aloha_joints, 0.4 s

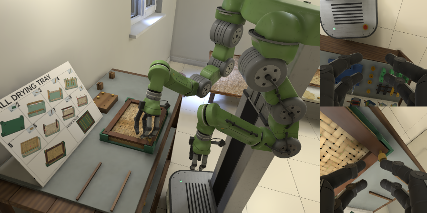R joints -41 -11 62 72 142 129 56, 419 147 94, 16 33 -93, -54 82 20, 21, tips 18 -19 146, 18 18 146, -18 19 146, -18 -19 146. L joints -4 -46 12 147 120 147 30, 192 191 -9, 0 0 -100, 7 100 0, 35, tips 19 25 146, 18 -25 147, -18 -25 147, -18 25 147. Torso joints 669. Base. Camera 410 785 665, -6 -83 -56, -100 0 10
[-0.063, -0.800, 0.207, 2.558, 2.102, 2.570, 0.522, 0.28, 0.019, 0.025, 0.146, 0.018, -0.025, 0.147, -0.018, -0.025, 0.147, -0.018, 0.025, 0.147, -0.718, -0.198, 1.088, 1.257, 2.482, 2.251, 0.985, 0.17, 0.018, -0.019, 0.146, 0.018, 0.018, 0.146, -0.018, 0.019, 0.146, -0.018, -0.019, 0.146, 0.669, 0.000, 0.000, 0.000]

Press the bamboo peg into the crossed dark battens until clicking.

[-0.061, -0.800, 0.211, 2.556, 2.099, 2.574, 0.516, 0.28, 0.019, 0.025, 0.146, 0.018, -0.025, 0.147, -0.018, -0.026, 0.147, -0.018, 0.025, 0.146, -0.721, -0.198, 1.022, 1.274, 2.530, 2.170, 1.031, 0.18, 0.018, -0.020, 0.146, 0.018, 0.020, 0.146, -0.018, 0.018, 0.146, -0.018, -0.019, 0.146, 0.668, 0.000, 0.000, 0.000]
